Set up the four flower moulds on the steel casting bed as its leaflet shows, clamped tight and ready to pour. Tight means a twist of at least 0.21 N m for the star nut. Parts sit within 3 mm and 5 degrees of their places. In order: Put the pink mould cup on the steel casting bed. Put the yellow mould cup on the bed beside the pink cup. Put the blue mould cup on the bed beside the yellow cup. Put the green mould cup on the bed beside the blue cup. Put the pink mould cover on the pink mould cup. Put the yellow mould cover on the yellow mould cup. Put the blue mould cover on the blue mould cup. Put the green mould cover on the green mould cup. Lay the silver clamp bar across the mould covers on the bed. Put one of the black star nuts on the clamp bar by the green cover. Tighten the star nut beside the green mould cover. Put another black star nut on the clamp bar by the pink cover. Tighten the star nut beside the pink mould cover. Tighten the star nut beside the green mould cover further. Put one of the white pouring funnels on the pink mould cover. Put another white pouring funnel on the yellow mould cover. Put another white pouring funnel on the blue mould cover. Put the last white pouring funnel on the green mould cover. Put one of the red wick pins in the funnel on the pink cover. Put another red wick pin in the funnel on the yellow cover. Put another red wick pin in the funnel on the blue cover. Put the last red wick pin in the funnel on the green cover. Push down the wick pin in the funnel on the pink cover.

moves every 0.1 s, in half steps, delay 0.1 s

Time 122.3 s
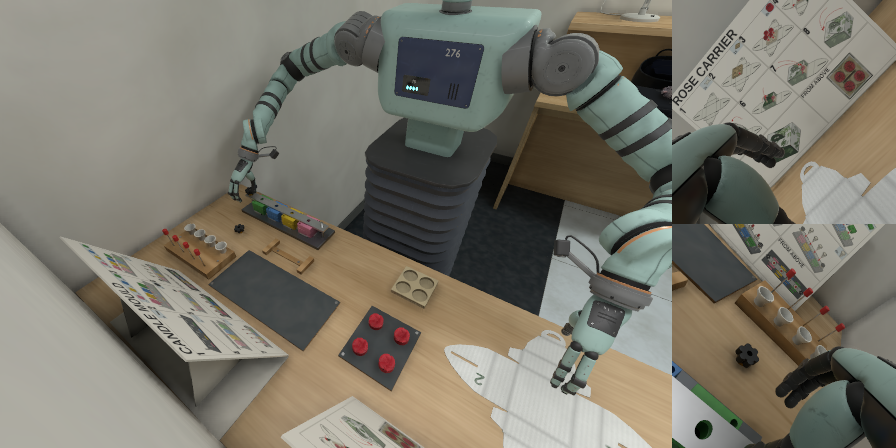C543 R420650447500600500437500422042t516514605i517568605m504568606e460577528 L586624302500600500556500583080t513510603i518411604m503411605e657586365

R468498505
R473498518t495502499
R486496527t498496500
R499496530t500492501
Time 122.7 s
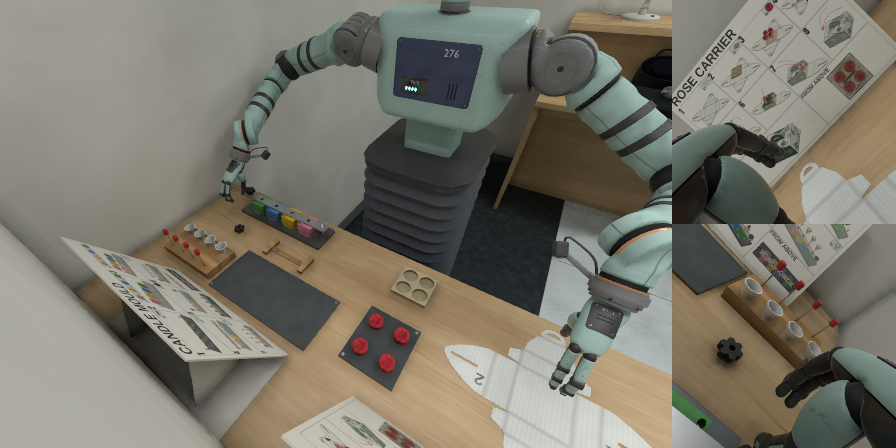C543 R415650450500600500438500422035t511520604i517568605m504568606e458574528 L585624302501600500556500583080t513510603i518411604m503411605e657586365

R513496528t502491501
R524498521t502490501
R530498509t503491500
R533498501t505491500
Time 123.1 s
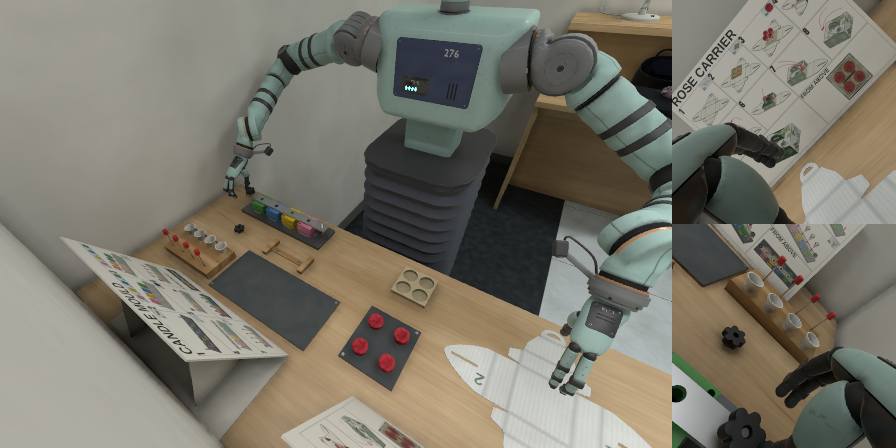C543 R418650454500600500438500422042t508513604i517568605m504568606e461572531 L585624302501600500556500583080t513510603i518411604m503411605e657586365

R532498507t507493500
R524496514t508497501
R515496510t503501501
Rt499503500
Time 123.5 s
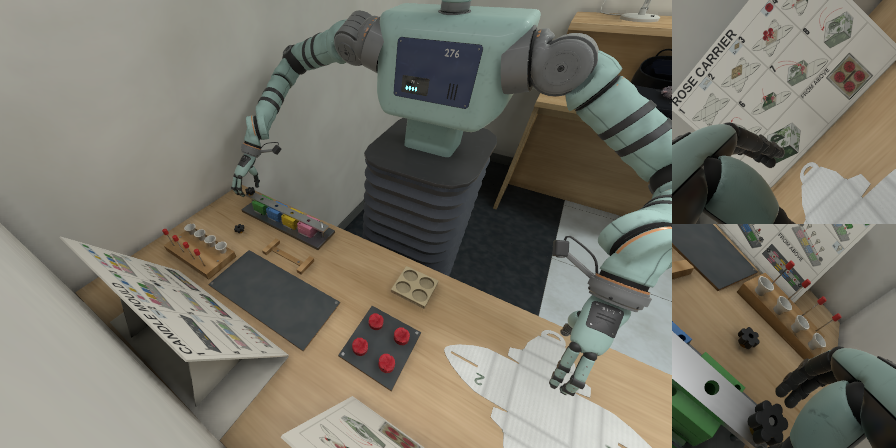C543 R423650456500600500438500422048t515507605i517568605m504568606e464573534 L586624302500600500556500583080t513510603i518411604m503411605e657586365

Rt498504500
Rt498503500
R498498499
R491498492
